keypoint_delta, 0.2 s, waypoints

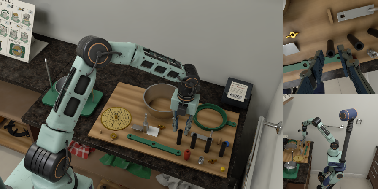R 185 1083 891, 1 100 -1, 94 -1 -35, 32. Base. Camera 2013, 2 71 71, 100 -2 0

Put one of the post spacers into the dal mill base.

R499513499501500502502499503 B500500500
